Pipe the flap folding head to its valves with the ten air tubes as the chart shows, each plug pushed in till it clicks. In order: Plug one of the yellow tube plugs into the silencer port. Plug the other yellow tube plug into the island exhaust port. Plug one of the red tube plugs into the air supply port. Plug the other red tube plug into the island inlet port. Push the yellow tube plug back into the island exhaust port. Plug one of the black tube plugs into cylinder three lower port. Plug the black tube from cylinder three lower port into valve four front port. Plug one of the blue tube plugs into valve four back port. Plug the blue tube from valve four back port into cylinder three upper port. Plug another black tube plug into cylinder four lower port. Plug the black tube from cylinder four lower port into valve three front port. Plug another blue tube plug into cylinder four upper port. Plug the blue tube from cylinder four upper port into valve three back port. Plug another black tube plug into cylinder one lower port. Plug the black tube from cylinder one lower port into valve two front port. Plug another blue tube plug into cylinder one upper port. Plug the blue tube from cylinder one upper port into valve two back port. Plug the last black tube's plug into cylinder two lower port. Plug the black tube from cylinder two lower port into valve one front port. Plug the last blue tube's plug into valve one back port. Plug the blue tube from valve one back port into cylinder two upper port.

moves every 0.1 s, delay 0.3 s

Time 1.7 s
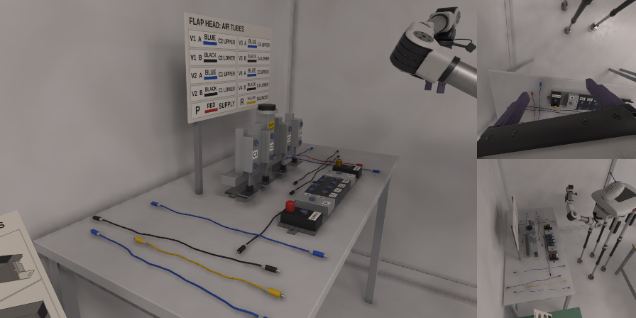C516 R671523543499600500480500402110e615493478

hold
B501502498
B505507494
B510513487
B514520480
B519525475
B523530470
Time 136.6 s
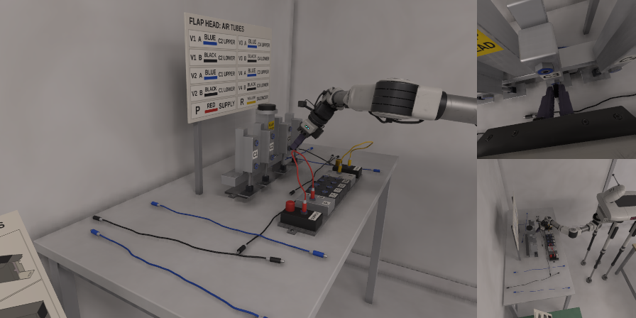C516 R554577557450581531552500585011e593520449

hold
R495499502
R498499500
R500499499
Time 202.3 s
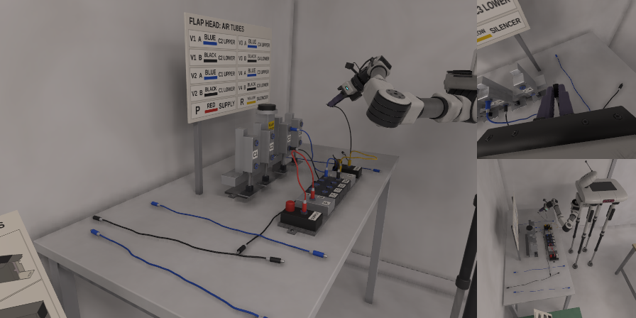C516 R593544588444567548565500576010e606531476

R484541474497494497500
R492548486
R496550496500499499500
R494543503
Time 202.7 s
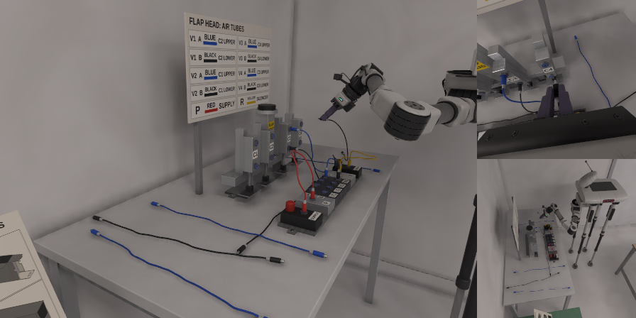C516 R584556575443574537555500584010e612536467

R489533507
R486519509
R487506508
R492500505
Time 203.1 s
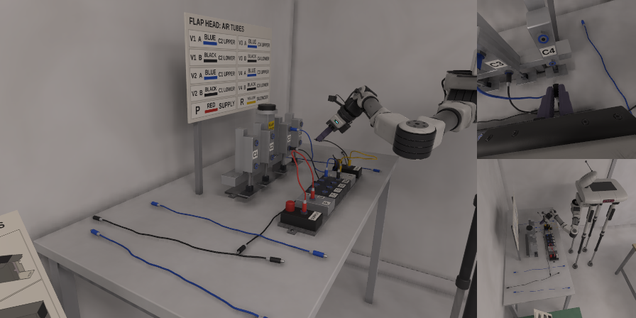C516 R580577574444575536553500585010e616550464

hold
hold
hold
hold
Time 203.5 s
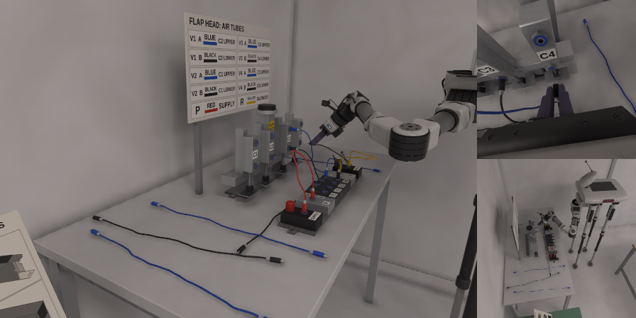C516 R576578576444575536553500585010e614550466

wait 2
R496500502499500499500
R492500504498499498500
R490500506
R490500507499500499500
R490500506
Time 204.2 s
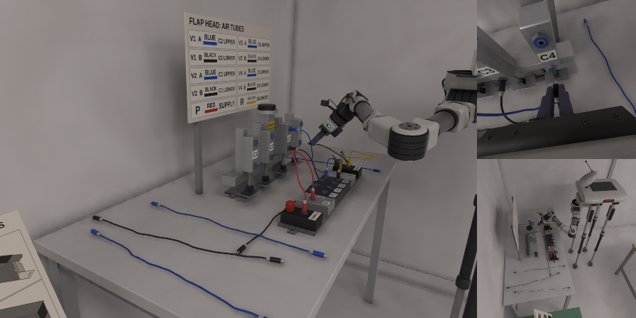C516 R575578577445576534553500585010e613549468

R492500505
R493500503
R495500503
R496500502
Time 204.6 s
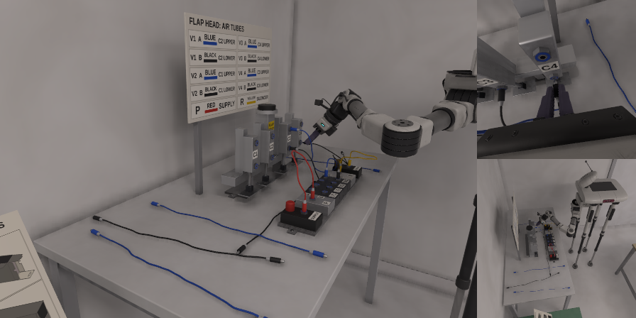C516 R571578580445577533553500585010e611549471

hold
hold
hold
R496500502
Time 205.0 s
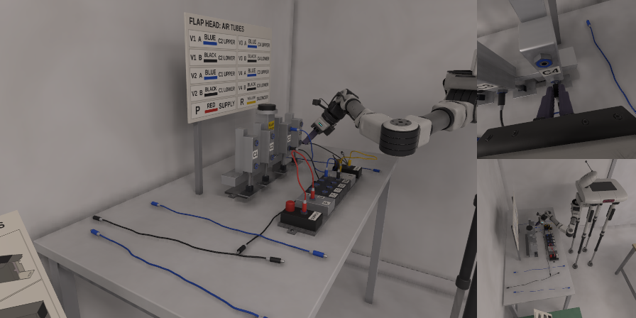C516 R570578580446577533553500585010e610548471

R494500504
R492500505
R491500505
R493500504
R492500504
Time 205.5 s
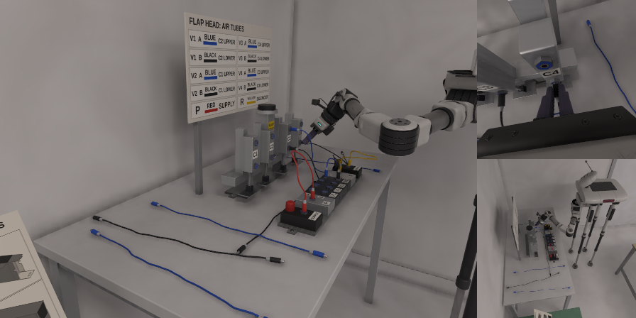C516 R569578581446577533553500585010e609548472

hold
hold
R495500502
R498500501
R500500500
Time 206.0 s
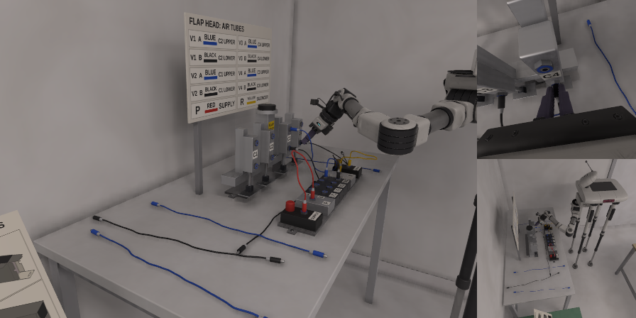C516 R569578581447578533553500585010e609548473

R501500499
hold
hold
R500500500500500499518
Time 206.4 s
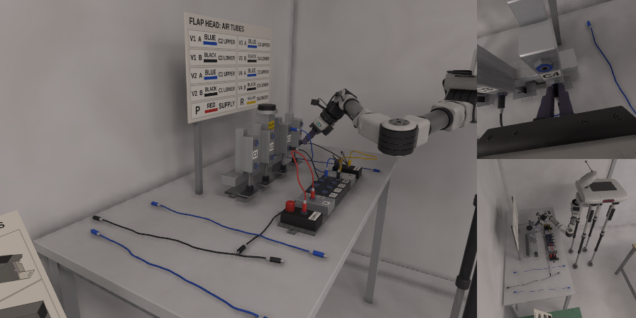C516 R569578581445577533553500585010e610549472

hold
hold
R500500500
hold
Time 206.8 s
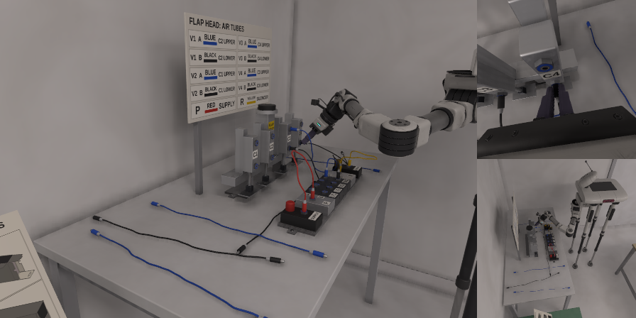C516 R569578581446577534553500585010e610549472

hold
hold
R505494497
R511486494500501500500
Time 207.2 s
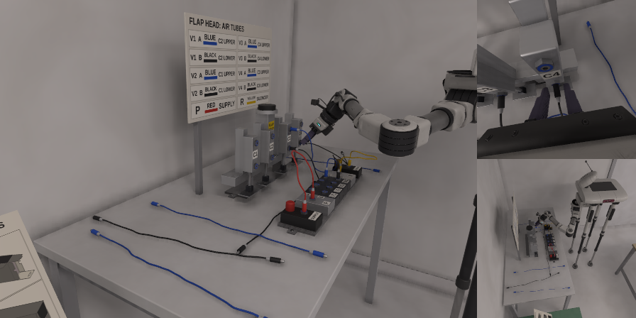C516 R569578581446577534553500585028e610549472

R522479492500507501500e508488485
R530476495501514501500e512488480
R527482514501518501500
R519491536501519501500
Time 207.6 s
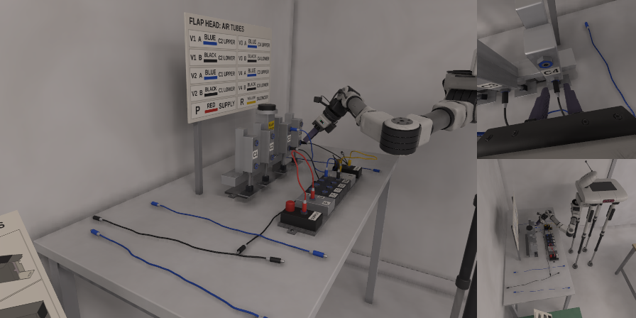C516 R574573579447577536556500583028e611546469

R514498551501519501500
R514500555501519501500
R513500555501519501500
R513500555502518500500
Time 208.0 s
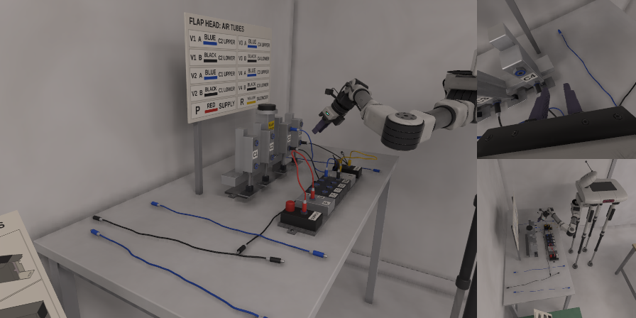C516 R583568591458575550576500564028e608544473

R513500555502518500500
R513500553502518501500
R511499544501515501500
R508499533501511500500
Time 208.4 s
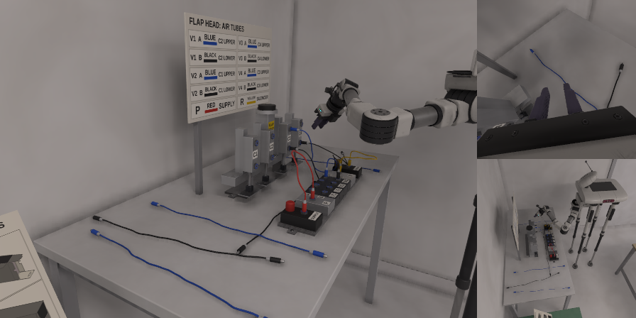C516 R589568615473574561591500541028e600544491

R504499518501506500500
hold
R500500500
hold
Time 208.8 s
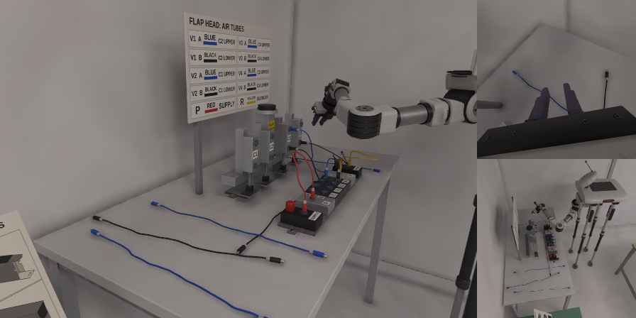C516 R593568630483574565597500525028e596543502

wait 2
B497502500
B488508500
B476515500
B465522501
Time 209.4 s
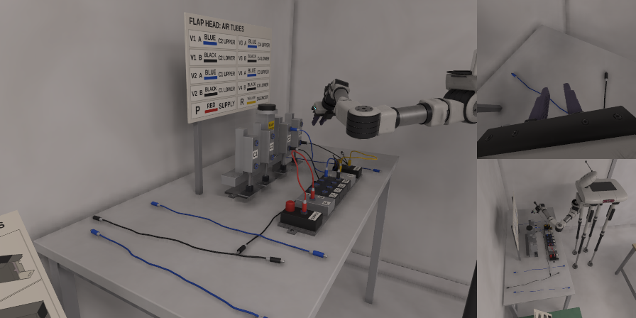C516 R593568629483573566597500525028e597544502

B456528501
B451532501
B449533501
B451531501
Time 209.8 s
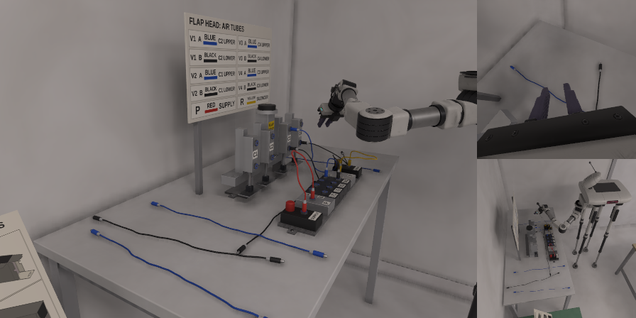C516 R598568617483573566597500525028e601544493

B457527501
B465522501
B476515501
B489507500
